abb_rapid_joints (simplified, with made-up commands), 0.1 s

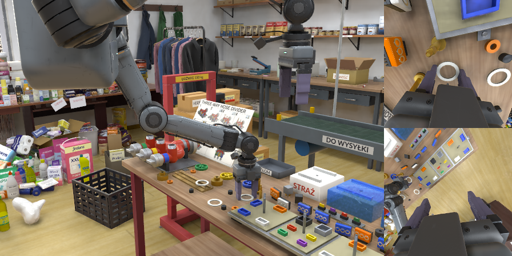R joints 115 15 -113 86 -76 26 160, 529 -78 453, 0 0 -100, 0 -100 0, 94. L joints 19 2 4 57 -3 -76 -85, 522 280 12, 0 -1 -100, -99 -11 0, 53. Torso joints 657. Base. Camera 160 -923 606, 13 96 -25, 99 -13 -2
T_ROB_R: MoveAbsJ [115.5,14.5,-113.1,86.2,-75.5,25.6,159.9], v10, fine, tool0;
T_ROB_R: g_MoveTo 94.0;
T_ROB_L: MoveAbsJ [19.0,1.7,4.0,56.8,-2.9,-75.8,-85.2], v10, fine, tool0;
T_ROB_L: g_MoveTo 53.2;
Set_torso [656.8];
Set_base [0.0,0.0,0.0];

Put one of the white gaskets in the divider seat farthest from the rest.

T_ROB_L: MoveAbsJ [18.1,1.7,4.2,59.7,-3.2,-77.9,-85.1], v150, fine, tool0;
T_ROB_L: g_MoveTo 43.2;
Set_base [0.1,0.0,0.0];
